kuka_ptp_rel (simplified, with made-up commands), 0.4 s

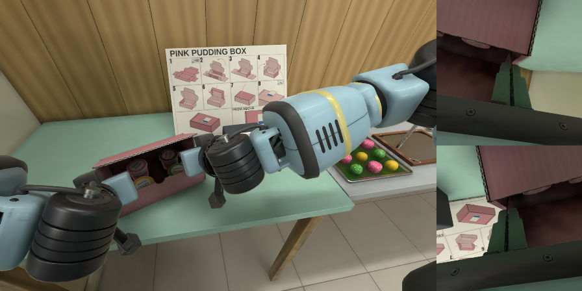R joints 141 29 -114 123 35 -67 103, 571 -61 93, 81 20 -55, -22 98 4, 2. L joints 148 26 -118 132 47 -92 127, 521 137 93, 81 20 -56, -26 96 -3, 2. Torso joints 315. Base. Head -16 40. Camera 224 -23 405, 74 -21 -64, -28 -96 0

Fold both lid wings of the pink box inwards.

R: PTP_REL {A1 -0.03, A2 -0.05, A3 0.13, A4 -0.09, A5 0.28, A6 -0.06, A7 -0.01}
R: GRIP(13.9)
L: GRIP(0.0)
